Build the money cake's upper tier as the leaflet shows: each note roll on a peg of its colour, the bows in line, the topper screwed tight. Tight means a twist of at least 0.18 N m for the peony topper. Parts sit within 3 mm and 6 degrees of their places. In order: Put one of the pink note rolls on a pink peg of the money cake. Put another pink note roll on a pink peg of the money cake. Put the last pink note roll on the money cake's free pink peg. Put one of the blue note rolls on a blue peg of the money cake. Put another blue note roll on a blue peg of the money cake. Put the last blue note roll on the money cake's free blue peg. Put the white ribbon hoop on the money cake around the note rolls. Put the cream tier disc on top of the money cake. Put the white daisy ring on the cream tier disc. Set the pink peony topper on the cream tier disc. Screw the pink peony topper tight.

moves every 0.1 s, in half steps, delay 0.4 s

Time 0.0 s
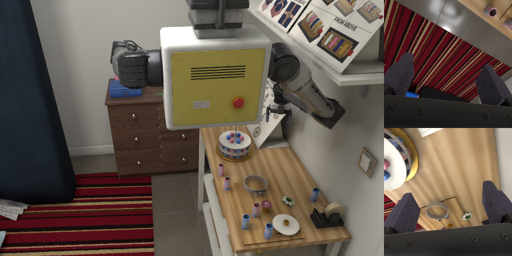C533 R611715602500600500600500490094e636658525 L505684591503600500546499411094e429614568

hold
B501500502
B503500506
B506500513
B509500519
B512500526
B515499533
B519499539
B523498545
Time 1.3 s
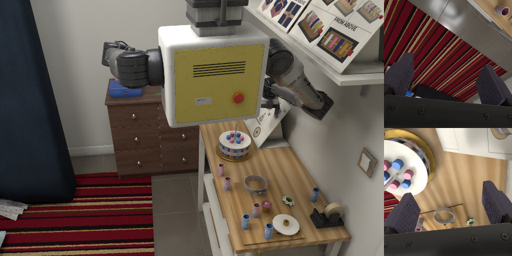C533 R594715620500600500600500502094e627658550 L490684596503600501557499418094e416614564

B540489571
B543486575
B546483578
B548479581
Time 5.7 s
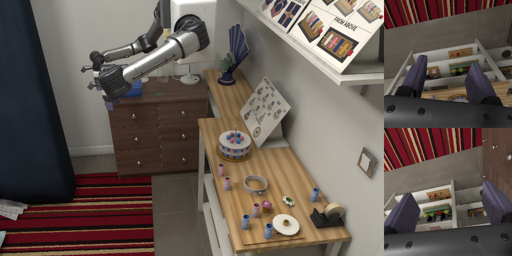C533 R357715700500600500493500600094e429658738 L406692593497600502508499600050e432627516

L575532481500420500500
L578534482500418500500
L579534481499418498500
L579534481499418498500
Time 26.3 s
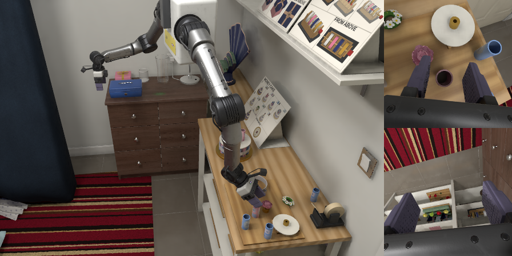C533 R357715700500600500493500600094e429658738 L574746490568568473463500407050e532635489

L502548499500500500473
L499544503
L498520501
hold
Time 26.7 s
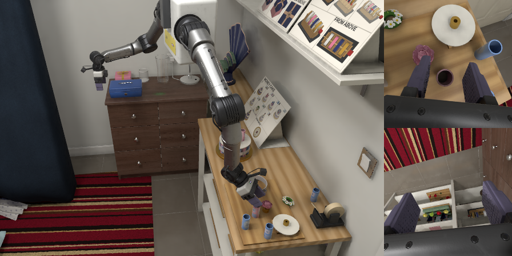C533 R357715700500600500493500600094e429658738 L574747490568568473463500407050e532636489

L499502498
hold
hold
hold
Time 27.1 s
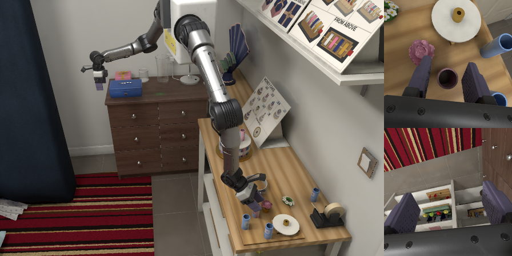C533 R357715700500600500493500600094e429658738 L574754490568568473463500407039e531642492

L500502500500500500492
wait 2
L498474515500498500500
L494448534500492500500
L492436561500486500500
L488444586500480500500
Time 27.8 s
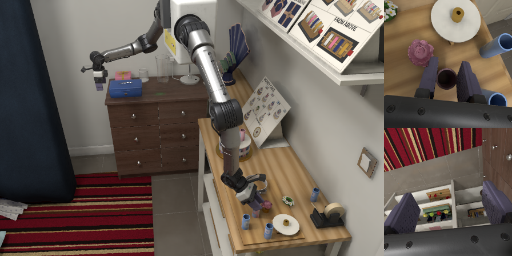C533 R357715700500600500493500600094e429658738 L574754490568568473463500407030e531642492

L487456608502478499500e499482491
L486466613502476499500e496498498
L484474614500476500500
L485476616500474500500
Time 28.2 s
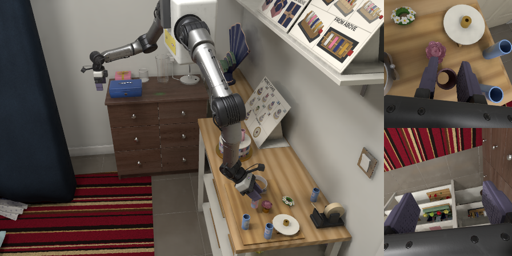C533 R357715700500600500493500600094e429658738 L572743502570568479471499404030e533633488

L485478616502474499500
L484480614502474499500
L482480615500476500500
L485480616500476500500
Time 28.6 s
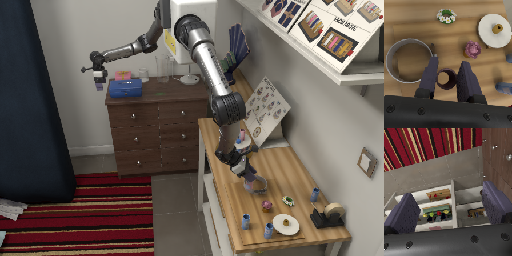C533 R357715700500600500493500600094e429658738 L569737525572569491488500401030e533634489

L484480614500476500500
L484480614500474500500
L482480615502474499500
L482480615502476499500e507544535
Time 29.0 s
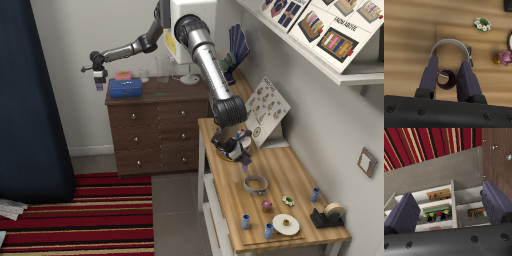C533 R357715700500600500493500600094e429658738 L566732548573568504505500400030e535640492

L482480615500476500500e507546540
L482480615500476500500
L484482614500474500500
L483484612500476500500
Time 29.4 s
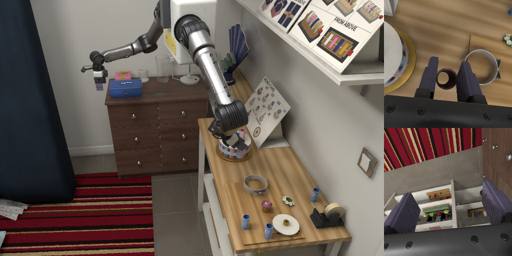C533 R357715700500600500493500600094e429658738 L563728572571568517523500403030e537648499

L484490602500478500500
L484496586501482502500
L491498552501488502500
hold
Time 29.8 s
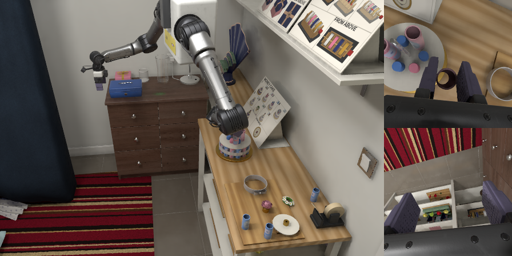C533 R357715700500600500493500600094e429658738 L560724595568568528539499408030e540658509

L500500500
hold
hold
hold
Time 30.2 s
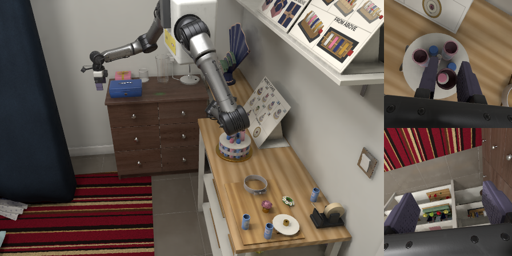C533 R357715700500600500493500600094e429658738 L557724607564569535547500412030e542662517

hold
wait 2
L501524497
L501544497
L500546500
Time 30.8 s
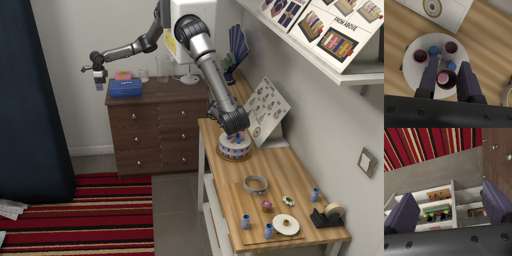C533 R357715700500600500493500600094e429658738 L557724607564568535547500412030e542662517

L500534500
L500528500
L500524500500500500514e489510504
L500516500500500500504
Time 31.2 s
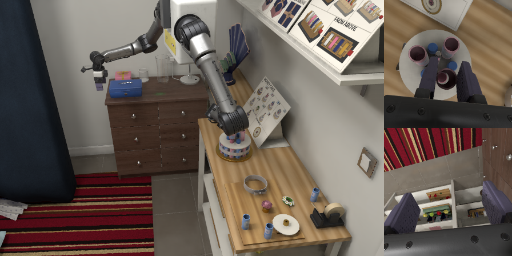C533 R357715700500600500493500600094e429658738 L558730607564568535547500412030e541664518

L499510498
hold
hold
hold
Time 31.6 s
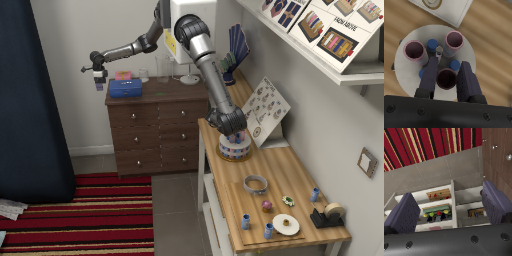C533 R357715700500600500493500600094e429658738 L558735607564568535547500412030e540666519

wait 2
L500468500
L502438492500502500500
L508434463500510500500
L514452429499518498516
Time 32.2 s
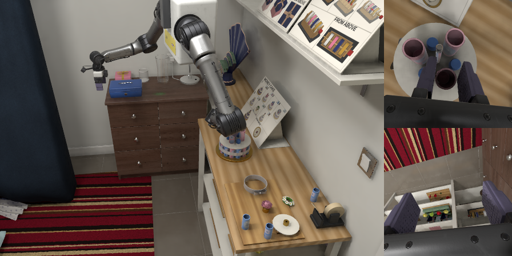C533 R357715700500600500493500600094e429658738 L558736607564568535547500412034e540666520

L517480404499524498500
L522502392502528499500
L522516387502530499500
L521518386499530498500
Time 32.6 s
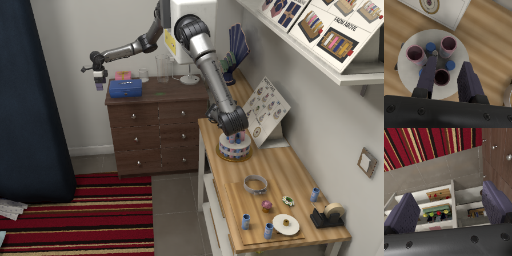C533 R357715700500600500493500600094e429658738 L559725602566568532543500410034e541660512

L521516386499530498500
L521516386500530500500e481460460
L519516387500530500500
L519518387499530498500
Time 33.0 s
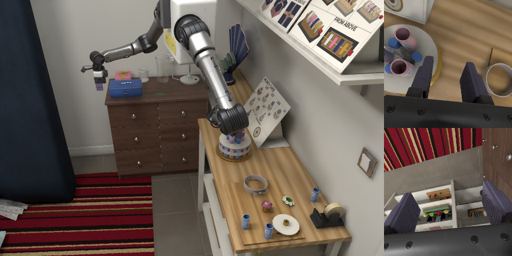C533 R357715700500600500493500600094e429658738 L563726580571568519525500403050e538650501

L522516387499528498500
L521516386500528500500
L519516387500530500500
L519516387499530498500
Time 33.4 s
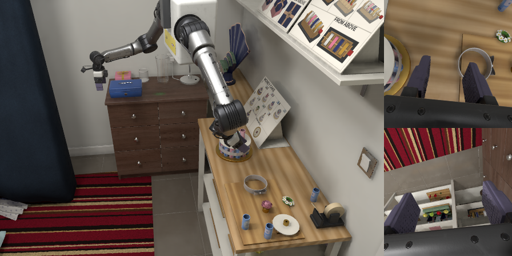C533 R357715700500600500493500600094e429658738 L566729557574568503504500400050e535642494

L519516387499530498500
L518516385500530500500
L519516387500530500500
L518516389500530500500
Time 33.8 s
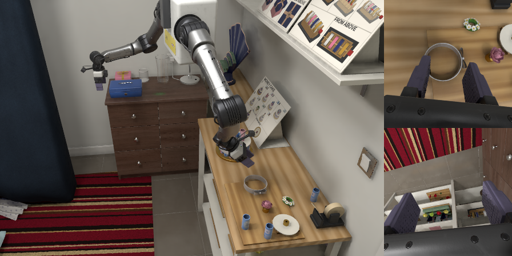C533 R357715700500600500493500600094e429658738 L571732533573567488483500401050e534635490

L517516388497530499500
L516514386497530499500
L517516388500528500500e494498497
L517516388500528500500
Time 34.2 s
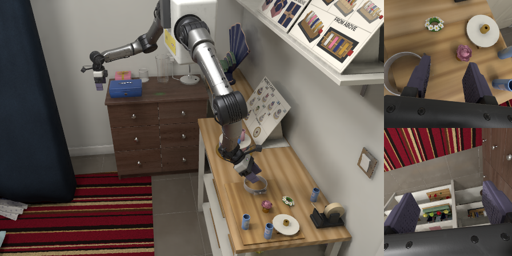C533 R357715700500600500493500600094e429658738 L574736510570566473463501407050e534631488

L515518389500530500500
L517520392500530500500
L516526405500526500500
L511528421498520501500
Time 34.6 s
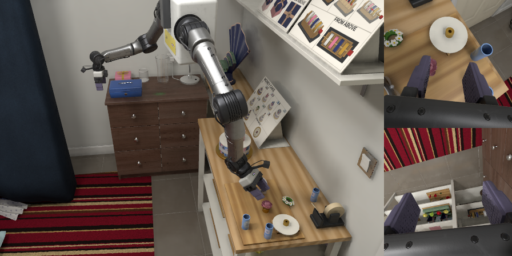C533 R357715700500600500493500600094e429658738 L578739487563566459445500417050e533631487

L505520457498512501500
L501508486
hold
L500500500500500500500
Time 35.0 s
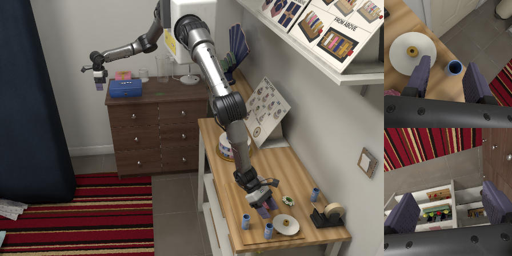C533 R357715700500600500493500600094e429658738 L581744465554566447430500429050e533636490

L501504502
L501524502
L499542503500500500473
L499540503
L500520500
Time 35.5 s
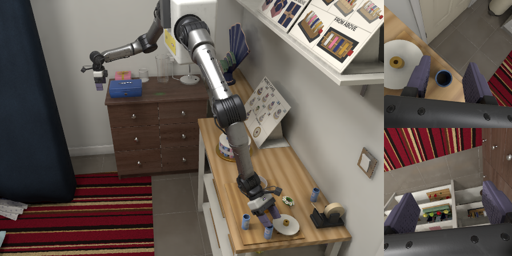C533 R357715700500600500493500600094e429658738 L581746461552566445427500431050e533637491

L501506497
hold
hold
hold
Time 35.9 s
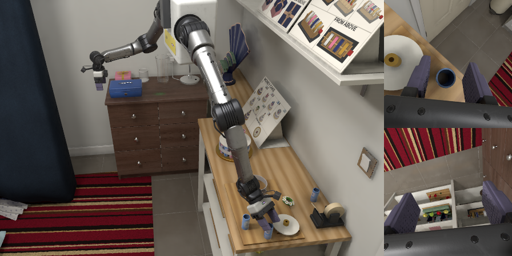C533 R357715700500600500493500600094e429658738 L581752462552566445427500432043e533644495

L498500501500500500492
hold
hold
hold
L499470510
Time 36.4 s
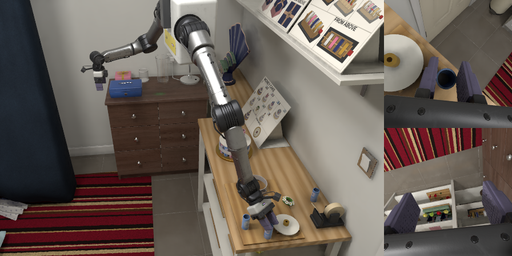C533 R357715700500600500493500600094e429658738 L582753462552566445427500432030e533645495

L499442526500498500500
L496424549500496500500
L494430576500494500500
L493442597500494500500
L492452605500494500500e499472487
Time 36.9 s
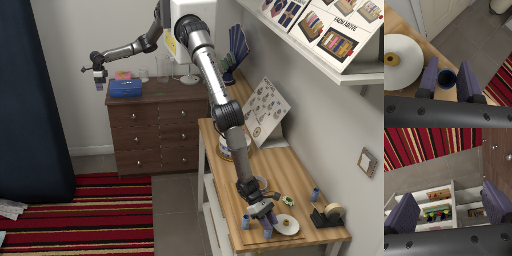C533 R357715701500600500493500600094e429658738 L581749463552565445427500432030e534638491

L491462610500492500500
L489468611500492500500
L491472615502492499500
L491474615500494500500
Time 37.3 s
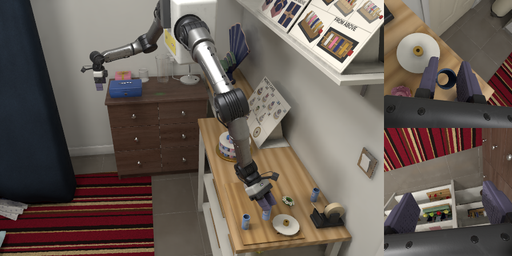C533 R357715700500600500493500600094e429658738 L580736479554566447430500429030e535627486

L491474615500494500500
L492472616500492500500
L491472615500492500500
L491474615499492498500
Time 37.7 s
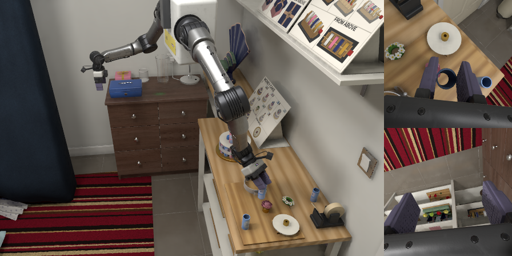C533 R357715700500600500493500600094e429658738 L578729501556566450434500425030e535628487

L491474615499492498500e505552532
L491474615502492499500
L487474612500494500500
L490472613500494500500
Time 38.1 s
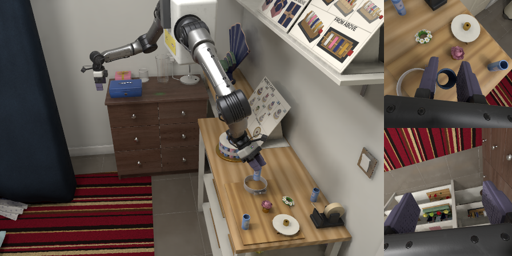C533 R357715700500600500493500600094e429658738 L576723524559566453438500422030e538635491

L490472613500494500500
L490474613500492500500
L490474613500492500500
L490474613500492500500e514562575
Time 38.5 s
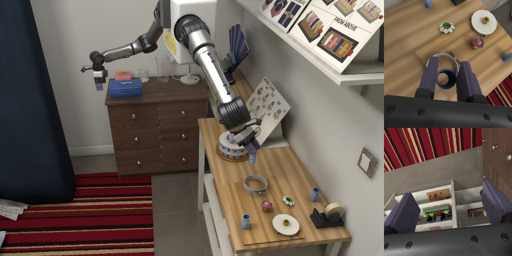C533 R357715700500600500493500600094e429658738 L574718548561565456442500419030e540647500

L492472612500494500500e513560581
L489474611500494500500e510558587
L491474615502492499500e471572592
L488478614502492499500e427586597
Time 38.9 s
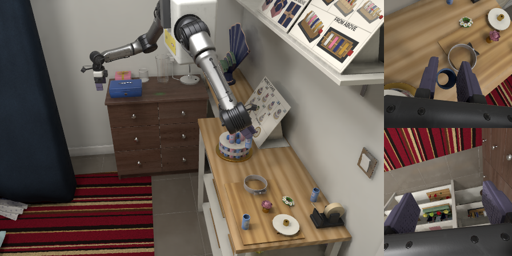C533 R357715700500600500493500600094e429658738 L572712571563566459446500416030e544659514

L486484610500492500500e417580603
L490490608499492498500e436562608
L494508596499494498500e445544595
L492526577500494500500e458528574
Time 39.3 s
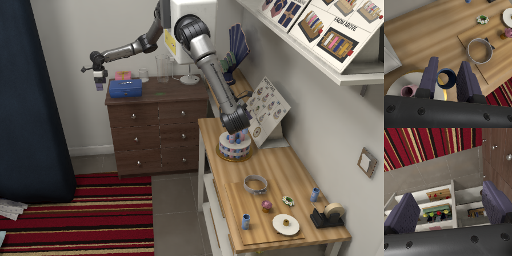C533 R358715700500600500493500600094e429658738 L570706594565566463450500413030e538674532

L494524541500496500500e477514539
L498510513
hold
hold
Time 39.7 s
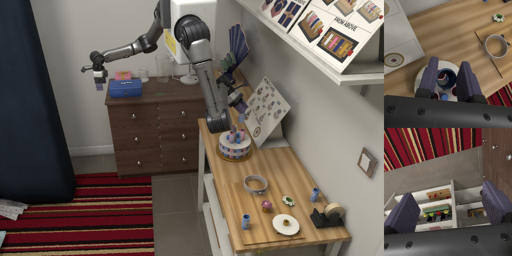C533 R357715700500600500493500600094e429658738 L569706615567566465454500411030e527684552

L500528500
L503554501
L502568499
L500564500
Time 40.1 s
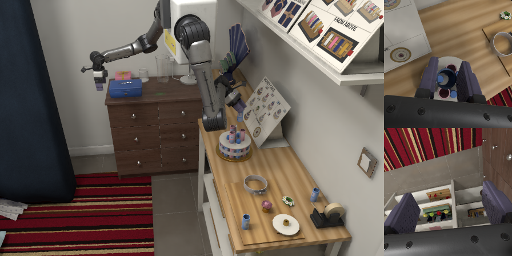C533 R357715700500600500493500600094e429658738 L568708618567566466455500411030e526684553

L500566500
L498564501
L498550501
L498536501
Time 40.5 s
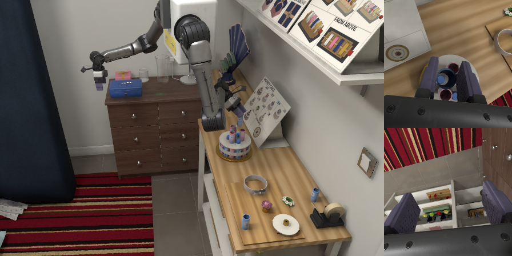C533 R357715700500600500493500600094e429658738 L568719618567565466455500411030e524685554

L500528500
L500524500500500500514
L500516500500500500504
L500508500
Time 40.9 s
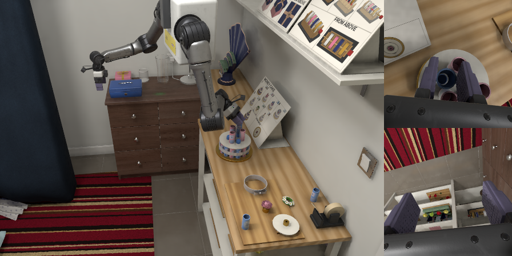C533 R357715700500600500493500600094e429658738 L568730619567566466455500411030e523685555

hold
hold
hold
hold
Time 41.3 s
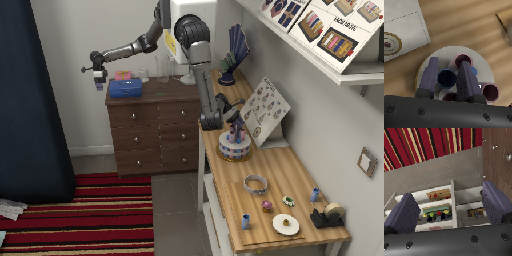C533 R357715700500600500493500600094e429658738 L568734619567566466455500411033e523686556

hold
L500468500e496500493
L499432498e501498486
L500404493e508494479
L500400481
L499428447
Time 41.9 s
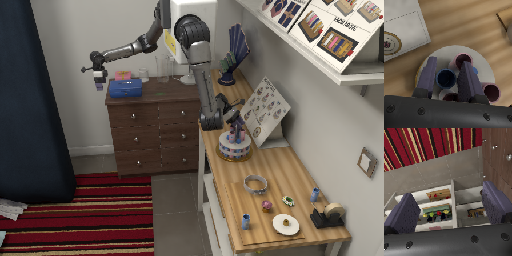C533 R357715700500600500493500600094e429658738 L568733619567566466455500411034e523686556

L497468409500502500516
L496500386
L494512385500502500500e481466393
L496516386500502500500e478460397
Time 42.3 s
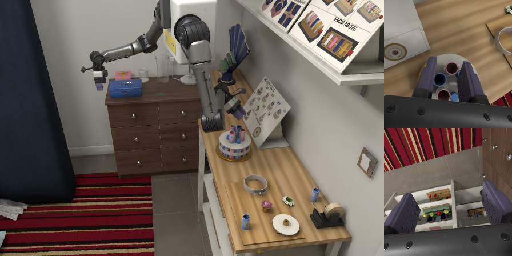C533 R357715701500600500493500600094e429658738 L568715614567566467455500411034e524684549

L494516385500504500500
L494516385
L494518385
L494518385498502501500
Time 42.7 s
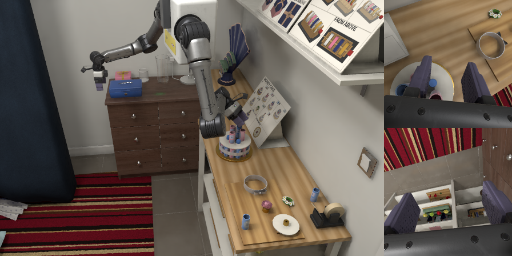C533 R357715700500600500493500600094e429658738 L567716591567566466454500411050e521677527

L494518385e490430420
L494518387500502500500e494426427
L493518386500502500500e516418433
L494516385500502500500e523418440
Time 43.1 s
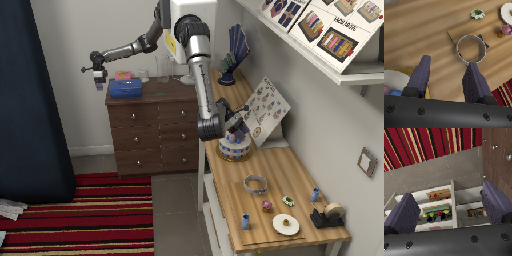C533 R357715700500600500493500600094e429658738 L566719567566566464453500412050e519664507

L497516385500502500500
L493518386
L493518386500504500500
L494516385
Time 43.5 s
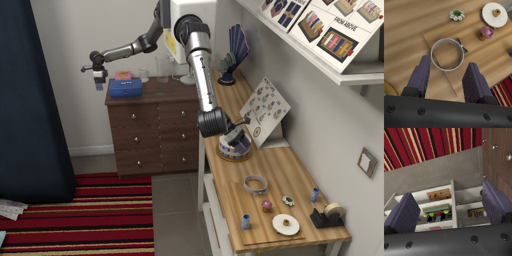C533 R358715700500600500493500600094e429658738 L564723544566566464451500413050e521648493

L494516387
L496518386499502503500
L494520387
L494522387
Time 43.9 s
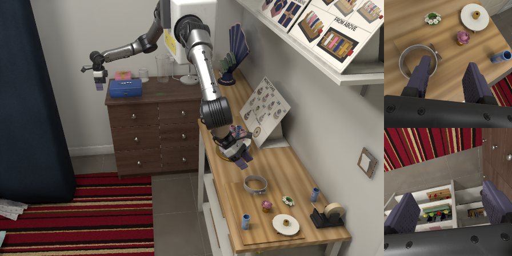C533 R357715700500600500493500600094e429658738 L563727520565566463450500414050e523634485

L494526387500502500500e493482492
L494536392e485502498
L495548401501502502500
L495560424501502502500
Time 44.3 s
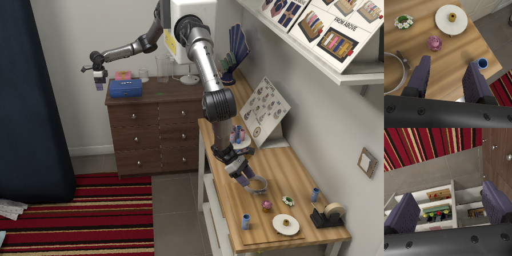C533 R357715700500600500493500600094e429658738 L562731497564567462449500414050e524625482

L495564449500502500500
L496544477
L497518495
hold
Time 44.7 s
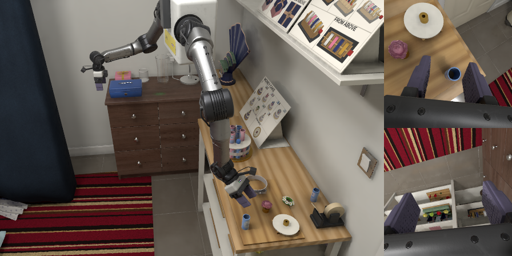C533 R357715700500600500493500600094e429658738 L561740477563567461448500415050e521629483

hold
hold
hold
L503500501
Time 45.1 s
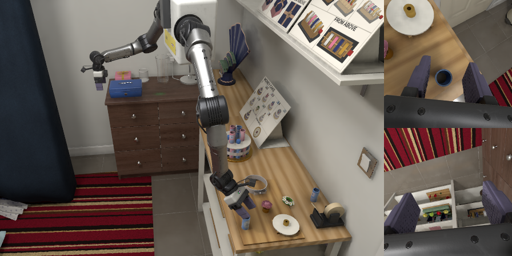C533 R357715700500600500493500600094e429658738 L560746473563567461448500415050e519634485

hold
hold
hold
L500522500
L500542500500500500473
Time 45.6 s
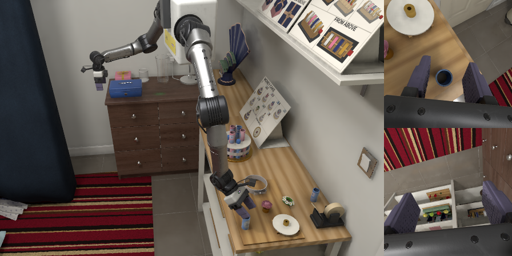C533 R357715700500600500493500600094e429658738 L560746474563567461448500415050e519634485

L499540503
L500520500
hold
L500502500
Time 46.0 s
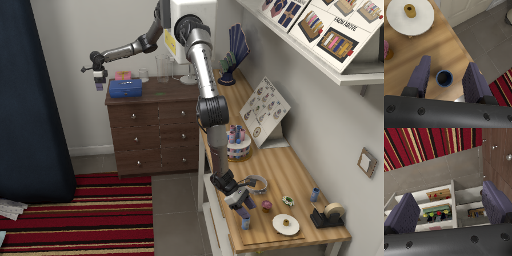C533 R357715700500600500493500600094e429658738 L561748473563567461447500415050e518639487

hold
hold
hold
hold
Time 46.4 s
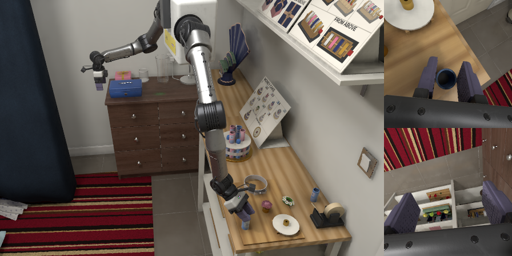C533 R357715700500600500493500600094e429658738 L561752474563567461448500415030e517641488

L500472516500496500500
L501444537500492500500
L506430561500486500500
L507440586500482500500
L506452608500478500500e508472490
